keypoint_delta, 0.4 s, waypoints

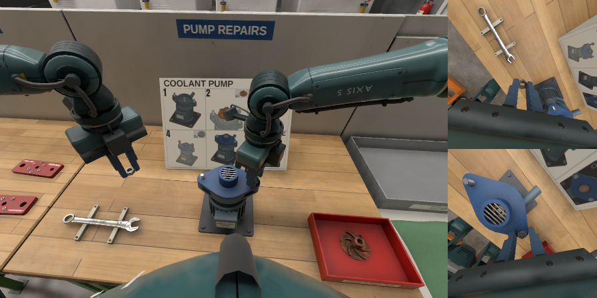R 72 362 274, 1 100 0, 56 0 83, 26. L -202 318 264, 0 100 -1, 73 0 69, 16. Base. Head 3 45. Camera 532, 0 70 71, 100 0 0

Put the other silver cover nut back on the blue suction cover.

R501500501539500493456501503 L500500500489501489512501511 E500500
